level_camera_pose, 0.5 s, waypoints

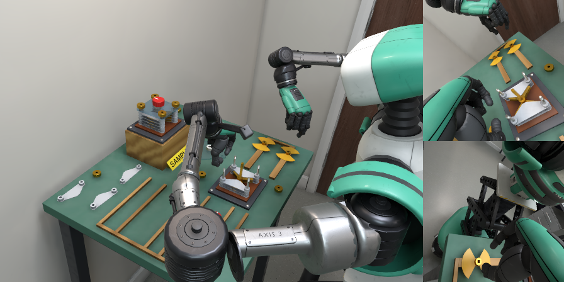R 303 617 975, -1 100 0, 55 0 -83, 15, tips 15 26 124, 15 68 125, 6 44 74, -10 40 66, -22 40 59. L 78 612 799, 3 100 1, -46 3 -89, 13, tips 18 -27 106, 17 -67 108, 7 -43 74, -10 -40 66, -22 -39 59. Base. Camera 709, 5 57 82, 100 -8 0
R576654494499600500555500417015t500500500i500500500m500500500r500500500l500500500 L519653450503600501454503411013t500500500i500500500m500500500r500500500l500500500 B500500500

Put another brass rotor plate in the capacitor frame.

R574663492499600499587501451015 L500652424501600500454500411013
